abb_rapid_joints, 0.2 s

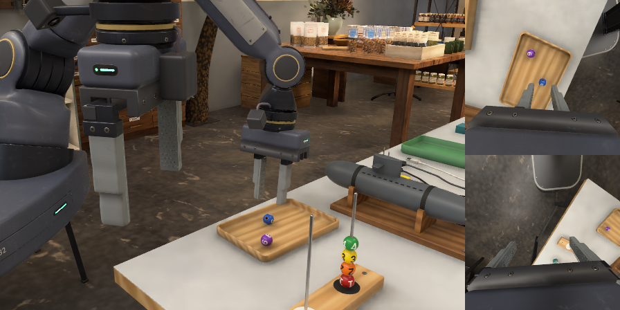R joints -15 20 -3 98 -20 68 21, 444 -179 240, 0 0 -100, 0 100 0, 110. L joints -22 49 -37 93 19 47 52, 499 208 62, -4 -12 -99, -94 33 0, 34. Torso joints 524. Camera 605 -528 396, -22 92 -33, 97 23 0
T_ROB_R: MoveAbsJ [-14.9,20.1,-2.8,98.1,-20.2,67.5,21.0], vmax, fine, tool0;
T_ROB_R: g_MoveTo 110.0;
T_ROB_L: MoveAbsJ [-21.5,49.5,-37.4,93.1,19.4,46.7,52.3], vmax, fine, tool0;
T_ROB_L: g_MoveTo 34.4;
Set_torso [524.1];

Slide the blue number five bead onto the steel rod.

T_ROB_L: MoveAbsJ [-21.9,49.7,-37.7,93.1,19.1,46.7,52.6], vmax, fine, tool0;
